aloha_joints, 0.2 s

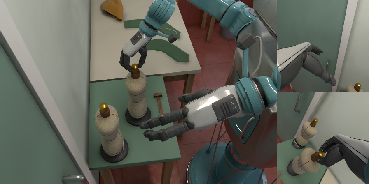R joints 117 50 -88 118 78 -76 54, 496 -167 320, 1 0 -100, 96 28 0, 20, tips 15 29 124, 24 64 125, 6 64 125. L joints 18 141 32 124 94 -49 122, 463 201 558, 59 -46 -67, -74 -64 -21, 96, tips 15 12 123, 21 -106 124, 4 -106 125. Torso joints 277. Base. Camera 535 466 967, -4 -62 -78, -99 12 -4
[0.317, 2.458, 0.565, 2.167, 1.643, -0.859, 2.136, 1.00, 0.015, 0.012, 0.123, 0.021, -0.106, 0.124, 0.004, -0.106, 0.125, 2.047, 0.880, -1.540, 2.061, 1.364, -1.330, 0.949, 0.21, 0.015, 0.029, 0.124, 0.024, 0.064, 0.125, 0.006, 0.064, 0.125, 0.277, 0.000, 0.000, 0.000]

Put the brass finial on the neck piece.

[0.316, 2.460, 0.566, 2.167, 1.644, -0.859, 2.138, 1.00, 0.015, 0.012, 0.123, 0.021, -0.106, 0.124, 0.004, -0.106, 0.125, 2.045, 0.882, -1.539, 2.059, 1.368, -1.328, 0.944, 0.05, 0.016, 0.043, 0.120, 0.022, 0.056, 0.123, 0.006, 0.057, 0.122, 0.277, 0.000, 0.000, 0.000]
